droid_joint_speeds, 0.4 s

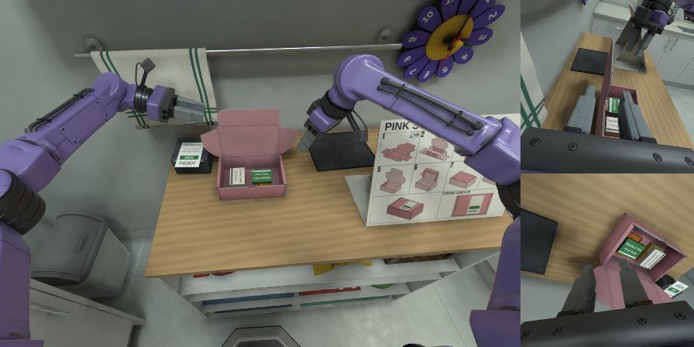R joints 100 46 91 93 -50 -96 35, 571 -159 1040, 18 26 -95, -67 74 8, 34. L joints 94 34 83 49 14 -91 121, 658 133 1089, 0 -95 -31, -100 -1 2, 33. Torso joints 729. Base. Camera 127 -4 1441, 65 -4 -76, -5 -100 0

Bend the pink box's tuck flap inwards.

[-0.22, -0.49, 0.32, -1.05, 0.35, -0.40, -1.61, 0.63, 0.00, 0.00, 0.00, 0.00, 0.00, 0.00, 0.00, 0.65, 0.000, 0.000, 0.000, 0.000]
